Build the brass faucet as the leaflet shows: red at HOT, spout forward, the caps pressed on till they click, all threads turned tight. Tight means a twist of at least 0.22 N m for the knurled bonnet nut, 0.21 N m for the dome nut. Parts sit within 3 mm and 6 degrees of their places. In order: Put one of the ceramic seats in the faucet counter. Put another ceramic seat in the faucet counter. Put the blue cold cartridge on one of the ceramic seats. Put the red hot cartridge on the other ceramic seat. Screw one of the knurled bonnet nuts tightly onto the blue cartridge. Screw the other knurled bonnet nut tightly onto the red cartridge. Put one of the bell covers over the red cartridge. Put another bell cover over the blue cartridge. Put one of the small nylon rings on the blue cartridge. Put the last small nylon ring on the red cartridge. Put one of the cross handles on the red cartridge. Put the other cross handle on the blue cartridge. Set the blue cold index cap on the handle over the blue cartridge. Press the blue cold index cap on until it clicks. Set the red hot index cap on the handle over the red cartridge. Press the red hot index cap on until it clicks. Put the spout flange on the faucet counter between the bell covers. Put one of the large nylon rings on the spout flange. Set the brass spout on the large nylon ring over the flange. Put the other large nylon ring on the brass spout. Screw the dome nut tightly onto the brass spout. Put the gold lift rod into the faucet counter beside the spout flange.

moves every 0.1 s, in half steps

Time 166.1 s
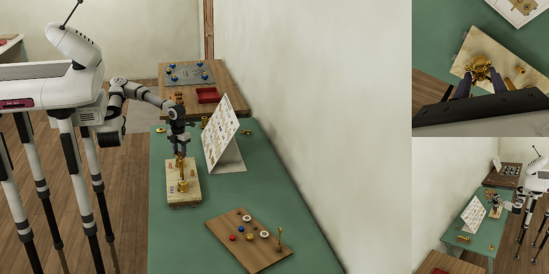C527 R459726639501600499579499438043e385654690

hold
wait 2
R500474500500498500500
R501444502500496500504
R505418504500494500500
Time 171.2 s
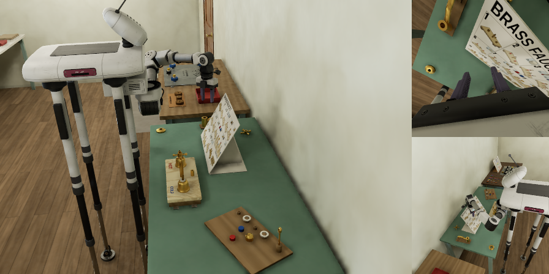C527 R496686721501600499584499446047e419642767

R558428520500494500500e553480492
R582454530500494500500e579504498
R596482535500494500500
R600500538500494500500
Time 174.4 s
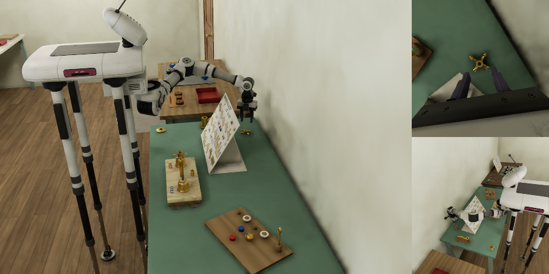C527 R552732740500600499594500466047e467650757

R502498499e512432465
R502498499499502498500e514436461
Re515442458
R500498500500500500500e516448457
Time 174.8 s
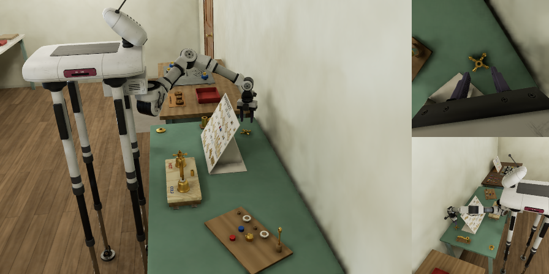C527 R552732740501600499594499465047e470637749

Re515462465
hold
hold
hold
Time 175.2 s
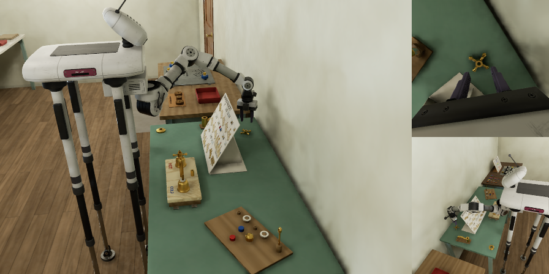C527 R552732740500600499594499465047e472632745

R500520500e501516509
R500536500502500499500e503530518
R500538500e501532519
R500528500e500526514
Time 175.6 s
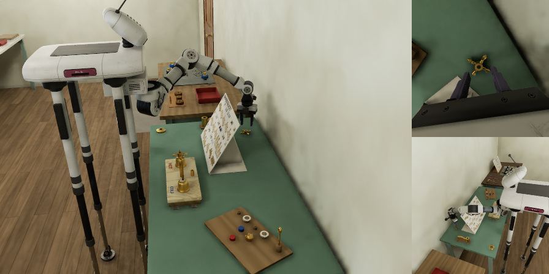C527 R552738740501600500594499465047e472637747

R500514500
hold
hold
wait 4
R498520504496500501500e497526517
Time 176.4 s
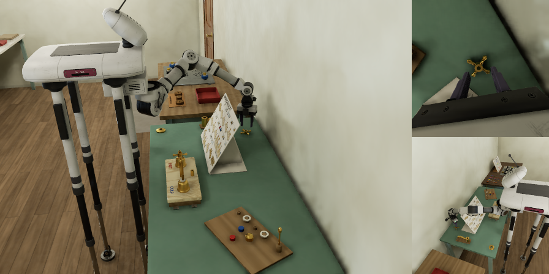C527 R552739740501600500594499465047e472639748

R495540506491498504500e495554531
R493546505489498505500e494564533
R496540501491500504500e494558526
R498530497492500503500
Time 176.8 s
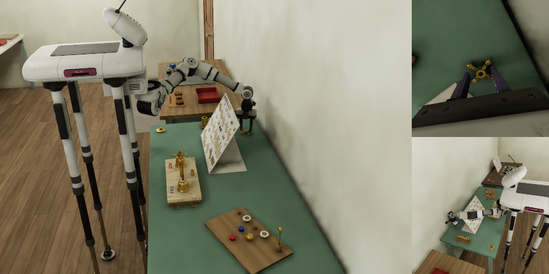C527 R551747741498600493594499466047e471650754

R498522497494500502500
hold
hold
R500500500
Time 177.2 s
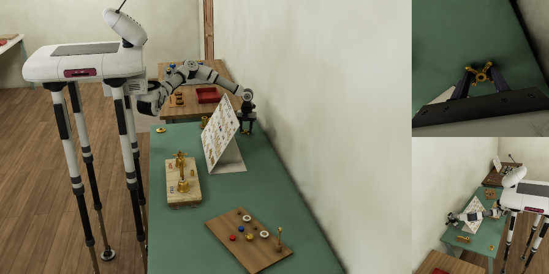C527 R551750740497599490594499466047e471654755

R500500500500500500472
hold
hold
hold
hold
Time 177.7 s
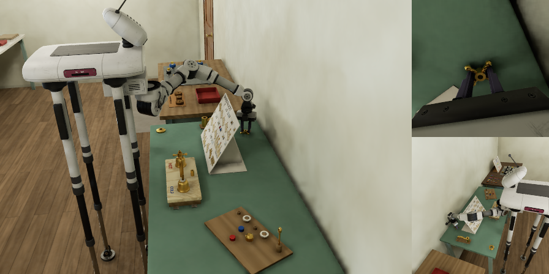C527 R551750740497599490594499466031e471654755

hold
hold
hold
R500470500
R502438499500504500500
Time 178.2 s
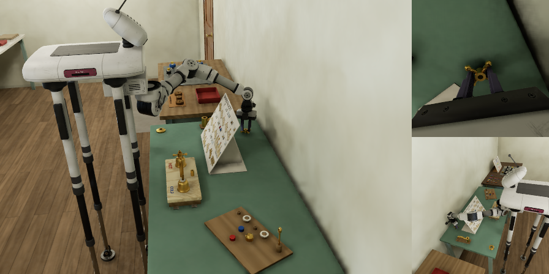C527 R551748740497599490594499466030e471652755

R499410498500506500500e477472506
R499398498500508500500e473472507
R498392501500508500500e476480507
R502390499500508500500e480488507
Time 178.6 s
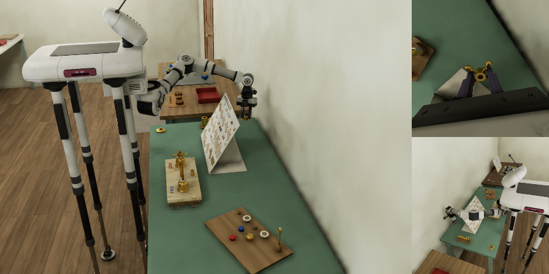C527 R551724740497600491592499460030e466646756

R500390500500508500500e486490505
R500390500500508500500e492494503
R498390501498508501500e499486496
R500392500498508501500e503482490
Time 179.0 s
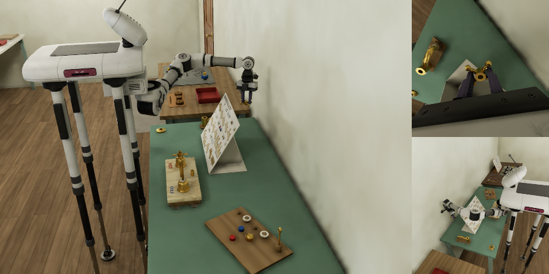C527 R551700740497599490589499455030e463644757

R500390497500508500500e508480487
R498392497501510502500
R492394489501510502500
R486400473500508500500
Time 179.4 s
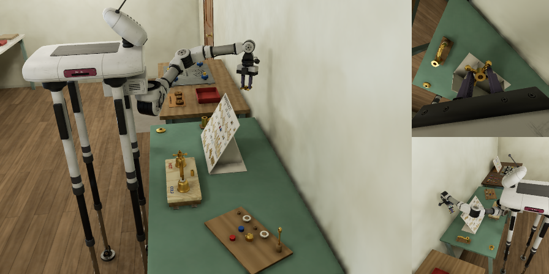C527 R550677738496600491586499449030e465638753

R470422447500508500500
R457446425500508500500e480478499
R451470412500508500500e480496509
R448488409500508500500
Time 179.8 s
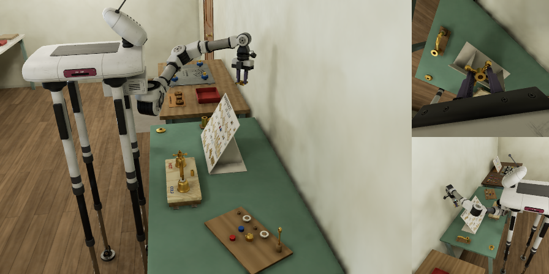C527 R541667722496600492583499444030e461632752

R446502406498508501500
R445508404498508501500e495514511
R444508403498508501500e504518509
R447510403498508501500
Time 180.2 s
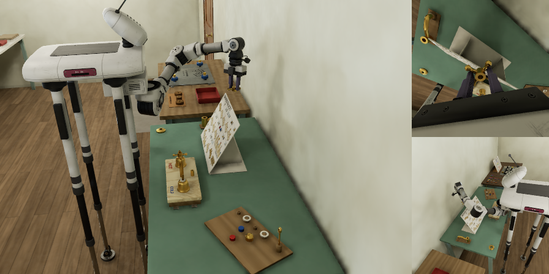C527 R529668702495600492579499439030e459633754

R447512403500508500500
R444512403500510500500e524514496
R447512403498510501500e531518493
R448516405498508501500
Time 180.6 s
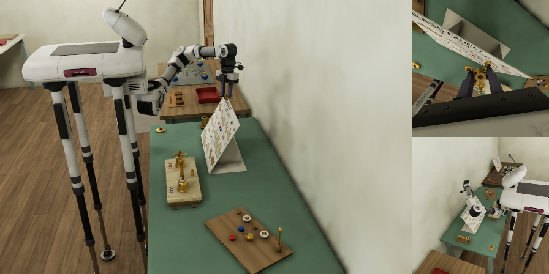C527 R518670684495600493575499434030e463634752

R448518405498508501500e539508480
R447518403500508500500e552516476
R448520405498508501500e554512469
R449522406498508501500e561518462
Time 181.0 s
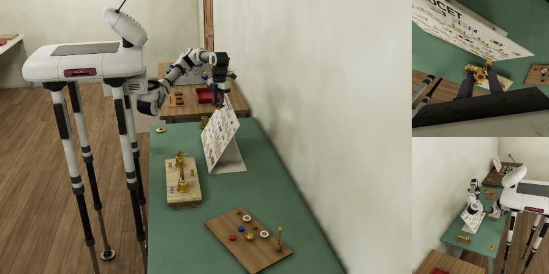C527 R505674661494600493571500429030e472636747

R449526406499508498500e561514455
R451528405499508498500e566516444
R452530407500508500500e567516436
R450536408498510501500e564516431
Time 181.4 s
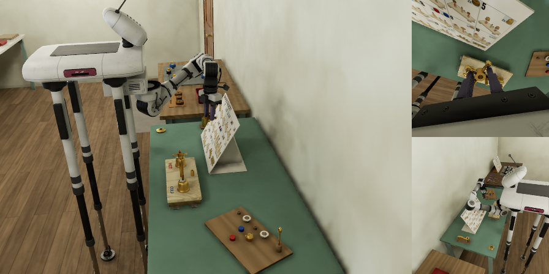C527 R495681641494600494566499425030e486639735

R452542411498510501500e566528424
R453546413498508501500e560524419
R457556418500508500500e549514419
R461566427499508498500e536508426
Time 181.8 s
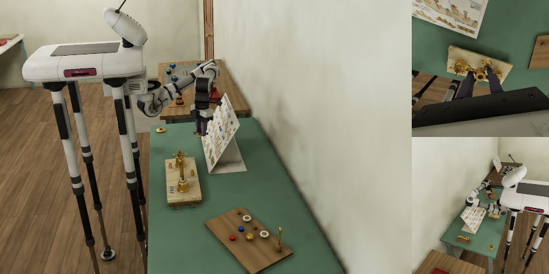C527 R485692623493600494561500421030e499643717

R472572446499508498500
R483572465500506500500
R492558481498504501500
R497540492
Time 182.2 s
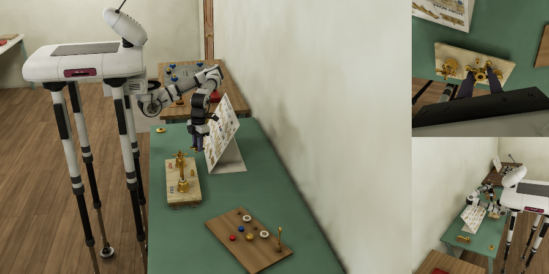C527 R481706616492600494558500418030e504647708

R500520500
hold
hold
R500498500500502500500
hold
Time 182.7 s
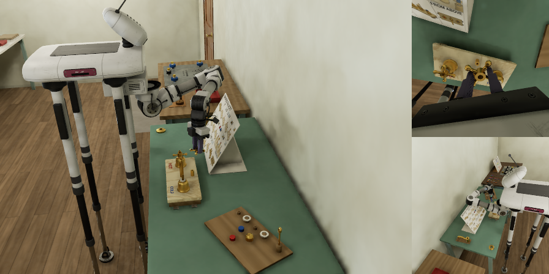C527 R481707616492600494557499418030e504648708

hold
hold
B497497503
B493491507
B488485512
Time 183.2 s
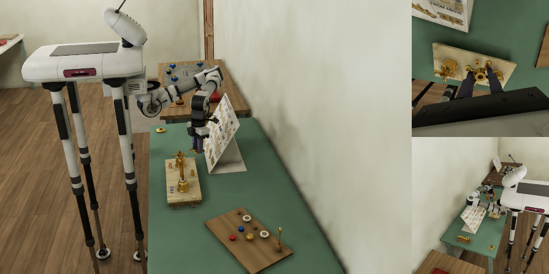C527 R481707616492600494558499418030e503648708

B484479516
B479473521
B475468525
B473464528
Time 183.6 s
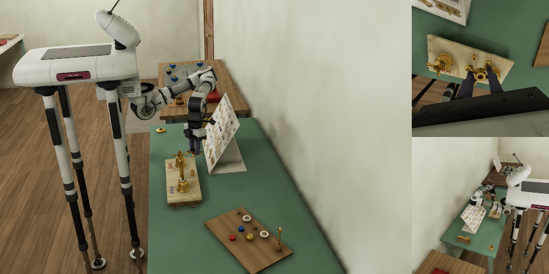C527 R478707612493600493562499421030e494648704

B471461531
B469459533
B467458534
B467457534
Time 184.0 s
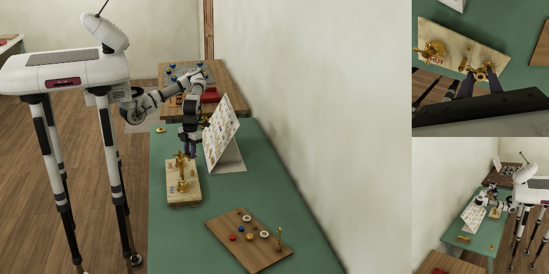C527 R472707603494600493570499428030e480648698

B468458533
B469459532
B471462531
B474465528
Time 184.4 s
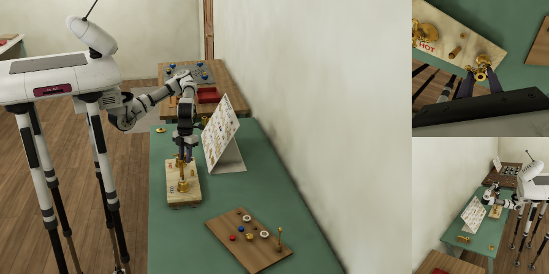C527 R468707596494600492576499435030e466648690

B477469524
B480474521
B484480517
B488486512
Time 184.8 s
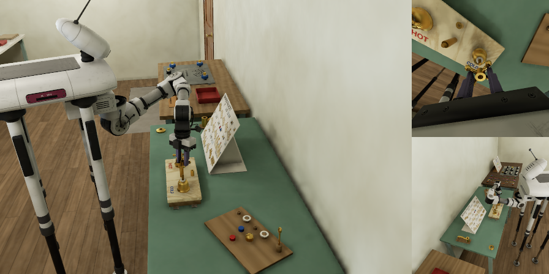C527 R465707589495600492580499441030e457648684

B493492506
hold
hold
hold
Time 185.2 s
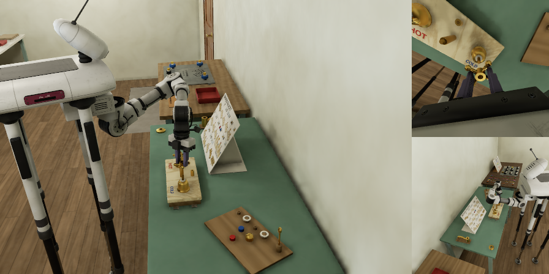C527 R465707588495600492581499441030e456648682

hold
hold
R501522502500502500500
R502542506498506501500
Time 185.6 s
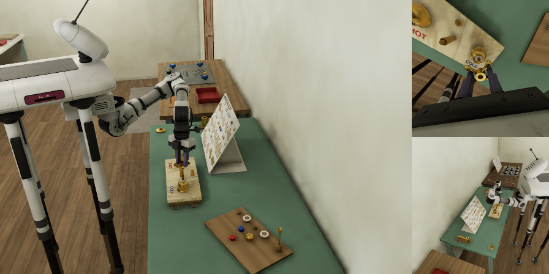C527 R465709588495600492581499441030e456649683

R502544506498506501500
R502534506
R501518502500502500500
hold
